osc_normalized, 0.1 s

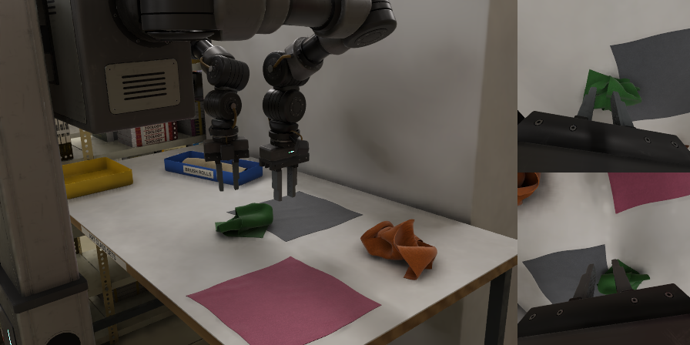R 436 -33 120, 0 4 -100, -100 2 0, 30. L 402 150 104, -1 -4 -100, 88 -47 1, 27. Base. Camera -288 -893 514, 58 76 -29, 79 -61 -4

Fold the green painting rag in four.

[-0.028, 0.041, -0.031, 0.013, 0.004, -0.001, 0.46, -0.025, 0.021, -0.014, -0.012, 0.005, 0.111, 0.51, 0.000, 0.000, 0.000]
